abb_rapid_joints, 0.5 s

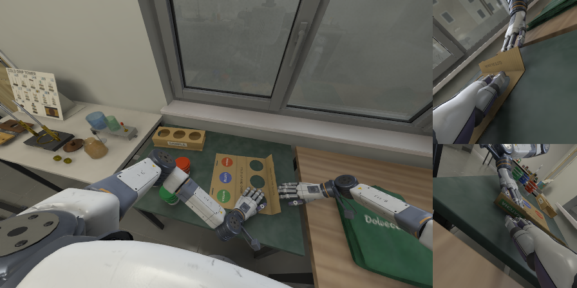R joints 57 50 -95 66 -42 57 70, 488 -268 698, -1 16 -99, -10 98 16, 32, tips 55 104 74, 27 143 97, 4 159 94, -18 145 97, -40 121 88. L joints 54 14 -121 101 -17 -70 107, 394 -65 684, 28 -14 -95, -85 42 -31, 27, tips 56 -104 74, 24 -142 98, 6 -149 106, -15 -139 103, -40 -123 85. Torso joints 690. Base. Camera 124 23 1401, 65 19 -74, 28 -96 0
T_ROB_R: MoveAbsJ [57.3,49.5,-94.9,65.9,-42.2,56.8,70.2], vmax, fine, tool0;
T_ROB_R: g_MoveTo 32.4;
T_ROB_R: Set_thumb [55.0,103.8,74.0];
T_ROB_R: Set_index [26.9,143.1,96.6];
T_ROB_R: Set_middle [3.8,159.3,93.5];
T_ROB_R: Set_ring [-17.7,145.0,97.2];
T_ROB_R: Set_little [-39.6,120.7,88.1];
T_ROB_L: MoveAbsJ [53.7,14.3,-121.2,101.0,-17.4,-70.0,107.2], vmax, fine, tool0;
T_ROB_L: g_MoveTo 26.9;
T_ROB_L: Set_thumb [55.7,-103.6,74.3];
T_ROB_L: Set_index [23.9,-141.8,98.3];
T_ROB_L: Set_middle [6.5,-149.1,106.5];
T_ROB_L: Set_ring [-15.3,-139.4,102.8];
T_ROB_L: Set_little [-39.5,-122.7,85.1];
Set_torso [690.4];
Set_base [0.0,0.0,0.0];

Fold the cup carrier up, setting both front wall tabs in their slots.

T_ROB_R: MoveAbsJ [57.4,49.7,-95.0,66.4,-42.5,56.4,70.5], vmax, fine, tool0;
T_ROB_R: g_MoveTo 29.9;
T_ROB_R: Set_thumb [54.9,103.8,74.2];
T_ROB_R: Set_index [27.0,143.1,96.6];
T_ROB_R: Set_middle [3.8,153.2,102.0];
T_ROB_R: Set_ring [-17.4,144.5,98.0];
T_ROB_R: Set_little [-40.2,123.0,84.7];
T_ROB_L: MoveAbsJ [58.3,16.7,-120.6,107.6,-10.0,-70.1,103.7], vmax, fine, tool0;
T_ROB_L: g_MoveTo 20.2;
T_ROB_L: Set_thumb [55.8,-103.5,74.4];
T_ROB_L: Set_index [26.7,-143.6,96.6];
T_ROB_L: Set_middle [7.5,-134.3,118.3];
T_ROB_L: Set_ring [-16.4,-139.6,102.7];
T_ROB_L: Set_little [-39.6,-123.1,84.3];
Set_base [0.0,0.2,0.0];
